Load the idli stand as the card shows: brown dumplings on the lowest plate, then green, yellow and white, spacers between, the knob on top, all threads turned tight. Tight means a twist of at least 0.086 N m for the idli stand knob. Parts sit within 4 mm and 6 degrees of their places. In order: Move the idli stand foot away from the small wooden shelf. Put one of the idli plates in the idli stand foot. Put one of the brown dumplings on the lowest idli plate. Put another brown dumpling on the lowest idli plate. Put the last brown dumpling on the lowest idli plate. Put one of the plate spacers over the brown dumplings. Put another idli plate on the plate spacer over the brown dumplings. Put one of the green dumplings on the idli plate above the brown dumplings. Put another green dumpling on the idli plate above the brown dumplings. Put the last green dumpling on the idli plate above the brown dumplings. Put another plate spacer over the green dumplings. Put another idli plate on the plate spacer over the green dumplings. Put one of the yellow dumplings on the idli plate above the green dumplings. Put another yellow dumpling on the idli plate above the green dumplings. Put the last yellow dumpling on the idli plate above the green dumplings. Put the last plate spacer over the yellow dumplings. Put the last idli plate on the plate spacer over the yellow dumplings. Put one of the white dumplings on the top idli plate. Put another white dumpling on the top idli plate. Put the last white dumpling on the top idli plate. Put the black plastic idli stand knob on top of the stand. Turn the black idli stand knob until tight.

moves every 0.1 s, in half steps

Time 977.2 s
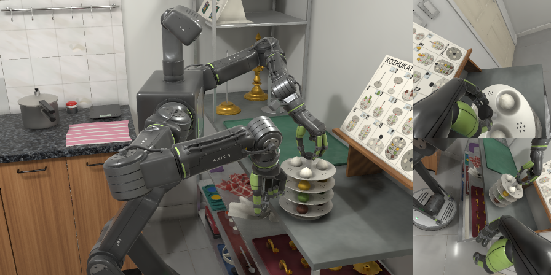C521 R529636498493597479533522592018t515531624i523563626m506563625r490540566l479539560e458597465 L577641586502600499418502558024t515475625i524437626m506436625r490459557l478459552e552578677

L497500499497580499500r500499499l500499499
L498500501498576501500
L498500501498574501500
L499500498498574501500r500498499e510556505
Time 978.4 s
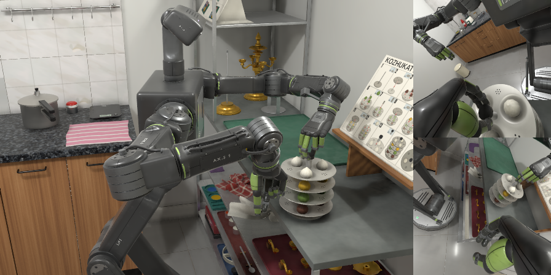C521 R529637498493597479533522592018t515531624i523563626m506563625r490540566l479539560e457597465 L577641586498600497570504572024t516476624i524437626m507436625r490457556l478458551e559606666

hold
Lt499486497
L496498501501498502500t499493499i499503499m500502500
L496498501501492502500t500501500i500499500m500499500
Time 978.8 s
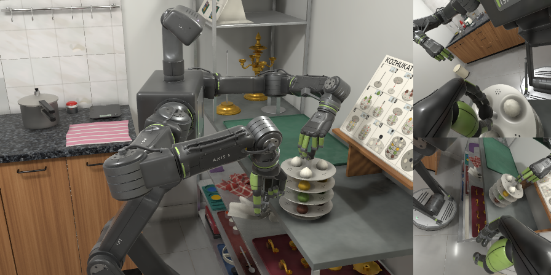C521 R529636498493597479533522592018t515531624i523563626m506563625r490540566l479539560e457597465 L576641586498600497570504572025t516476624i524437626m507436625r490457556l478458551e559606665

L496498501503474501500t500502500i500497500m500498500
L496498501502452499500t500504500i500496500m500495500
L496500501502426499500t500506500i500489500m500492500r500502502l500501502
L495500504500406500500t500506500i500491500m500493500r500501504l500501503e479478574
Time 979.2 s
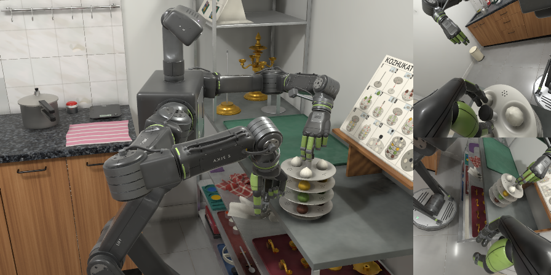C521 R529637498493597479533522592018t515531624i523563626m506563625r490540566l479539560e457597465 L576641585499600498533503594038t515482625i524429626m507429625r490458557l478459552e557606674

Re502502499 L497498503500404500500t500503500r500502507l501502506
L497496503500410500500t500498500i499499500l500501504
L498496501500416500500r500500504e487464528
L498502501498416501500t500497500r500500502l500500502
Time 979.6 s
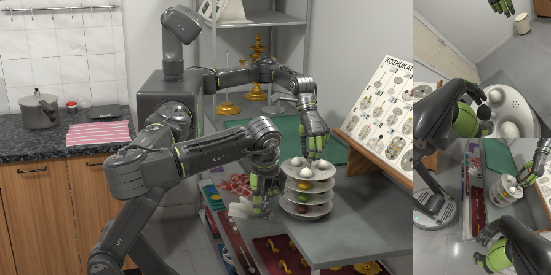C521 R529636498493597479533522592018t515531624i523563626m506563625r490540566l479539560e458597465 L576641586501600498476502597041t515482625i524426626m507427625r490459563l478460556e553598684

L500498500500416500500r500500502e502482493
L499498503500414500500
L498496501500410500500r500500502l501500501
L499496503502404499500r500501501
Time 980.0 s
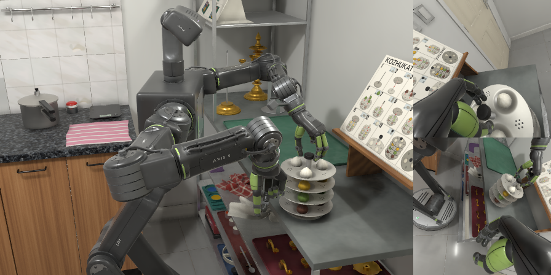C521 R529636498493597479533522592018t515531624i523563626m506563625r490540566l479539560e458598465 L576641585502600498418503557039t515481625i524426626m507427625r490459565l479460558e554594680

L501498502502398499500r500501501l500500501
L503498501502394499500l500501501
L501498502502392499500e516480393
L499498503503392501500e503448392
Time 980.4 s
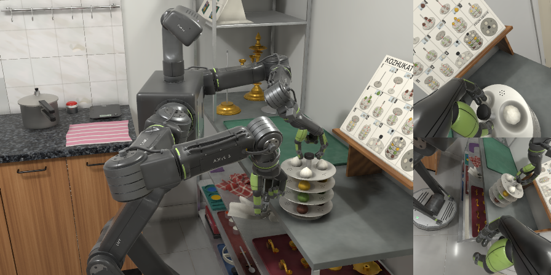C521 R529637498493597479533522592018t515531624i523563626m506563625r490540566l479539560e458598465 L577641585503600499401503484039t515481625i524426626m507427625r490460566l478461559e559590662

L499496503503392501500e489428388
L500494504503392501500e486452398
L498496505503394501500t500498500i500503500m500501500
L498498505503406501500t500495500i500507500m500505500e494514429
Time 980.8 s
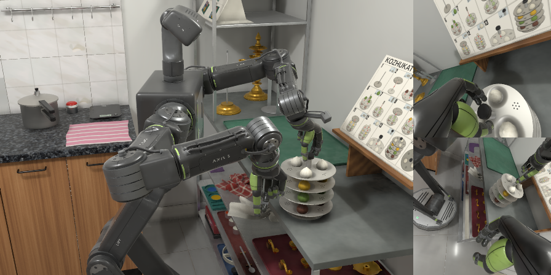C521 R529637498493597479533522592018t515531624i523563626m506563625r490540566l479539560e458597465 L577641586501600502442502419038t516480625i524428626m507427625r490460566l478461559e557582642

L499498503502428499500t500495500e490500446
L499496503500454500500t499495500i500507499m500505500e491490465
L496496501500476500500t499495500i500507499m500505500
Lt500495500i500506500m499500500
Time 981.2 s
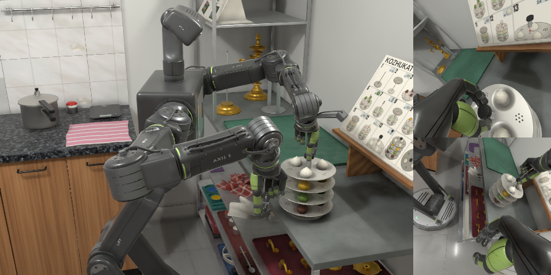C521 R529636498493597479533522592018t515531624i523563626m506563625r490540566l479539560e458597465 L577641586501600503469503405026t515474625i524435626m507432626r490460566l478461559e555581634

L496500501500498500500t500499500i500501500m499501500
Lt501495499i499502499m499503499
Lt501490497i499505498m500506498r500500497l501499498
Lt501487496i499508497m500507497
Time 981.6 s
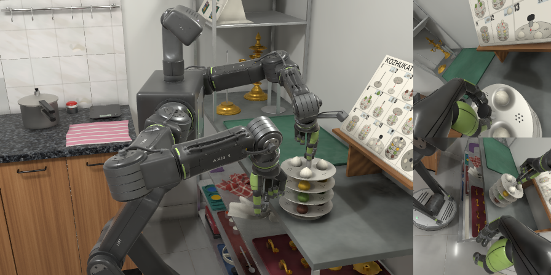C521 R529637498493597479533522592018t515531624i523563626m506563625r490540566l479539560e458597465 L577641586501600503469503405025t515473624i524434626m506432625r490460564l479461558e555582634

L496498501500514500500i499508498r500500497l501500497
L496498501500536500500i499508498m500508498r500500497l500500498
L496498501498564501500t500488497r500500497l500500498
L496498501498590501500r500500497l500500498e508494559
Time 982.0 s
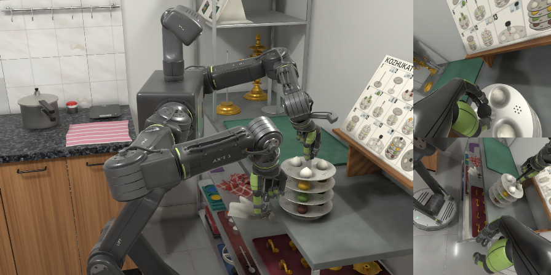C521 R529637498493598479533522592018t515531624i523563626m506563625r490540566l479539560e458597465 L577641586501600502439502421024t515472624i524435625m506433625r490460561l479460555e556580638

L494498500497604499500r500500497l500499498
L494500500497608499500
L494500500500608500500i498508498r500499497l500499498
L494500500500608500500e493500599
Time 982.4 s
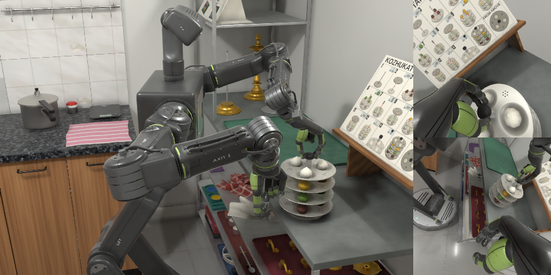C521 R529636498493597479533522592018t515531624i523563626m506563625r490540566l479539560e458597465 L577641585503600501402503478024t514472624i524435625m506432626r490460558l479459553e557579656

L494500500498608501500
L493500503498608501500t502488497r499499499l500499498
L494500502498604501500e482526593
L495500504496594501500
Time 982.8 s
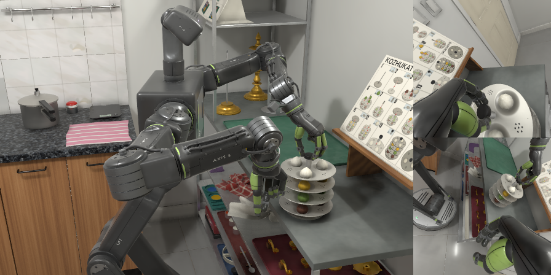C521 R529636498493597479533522592018t515531624i523563626m506563625r490540566l479539560e458597465 L576641586503600499421503561024t513473624i524436625m506433626r490459556l478458551e553583677

L495500504496586501500t503487497r500498499
L497498503498582501500
L497498503498576501500
L497498503498576501500
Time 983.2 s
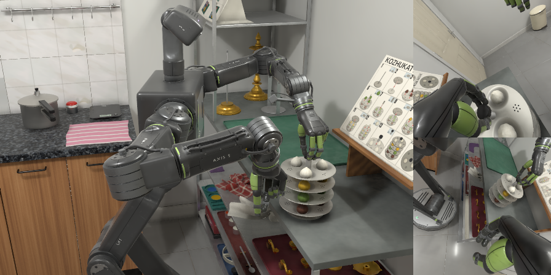C521 R529636498493597479533522592018t515531624i523563626m506563625r490540566l479539560e457597465 L576641586501600497462503592024t514473624i523436625m506433625r490457556l478458551e552588685

L497498503499578498500e515574488
L496498501499584498500e521594471
L499500503498592501500e524580446
Re502500499 L500500504500600500500
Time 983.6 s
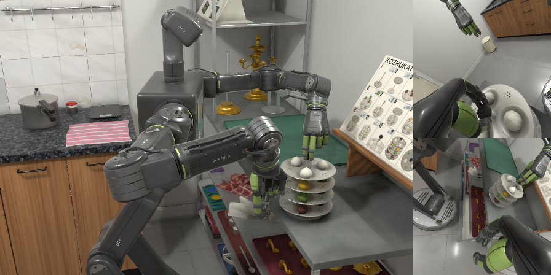C521 R529637498493597479533522592018t515531624i523563626m506563625r490540566l479539560e458598465 L576641586499600497522503598024t515474624i523436625m506434625r490457556l478458551e555604679

L499498503500594500500
L499498503500574500500
L499498503500546500500
L497498503500520500500
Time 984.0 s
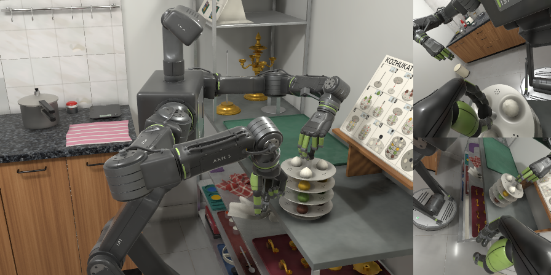C521 R529637498493597479533522592018t515531624i523563626m506563625r490540566l479539560e458597465 L576641587497600497570504572024t516474625i524436625m506434625r490457556l478458551e559606666

hold
hold
Lt500487497i499506498m500505498
L498498501502496499500t500494499i500503499m500502499
L497498499502490499500t500501500i500499500m500499500
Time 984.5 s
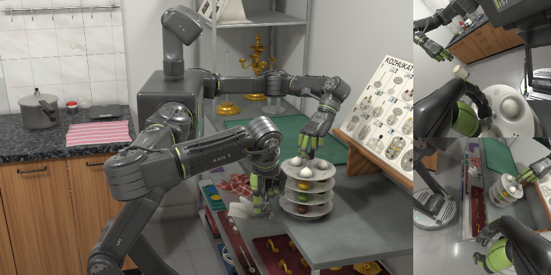C521 R529636498493597479533522592018t515531624i523563626m506563625r490540566l479539560e457597465 L576641586497600497570504572024t516474625i524436625m506434625r490457556l478458551e559606666

L497498499502474499500t500502500i500497500m500498500
L498498501502452499500t500504500i500495500m500495500
L499500503502426499500t500505499i500491500m500493500r500502502l500501502
L497500503502406499500t500505499m500494500r500501504l500501503
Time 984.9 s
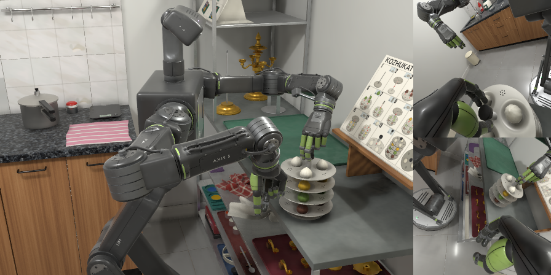C521 R529637498493598479533522592018t515531624i523563626m506563625r490540566l479539560e457597465 L576641586498600498542503591034t515479625i524431625m506429625r490457556l478458551e557606674

L497498503500404500500t500502500r500502507l501502506
L496496501499410498500l500501504e482464548
L498498501499414498500t500498500r500500504l500500503
L500498500500416500500r500500502l500500502
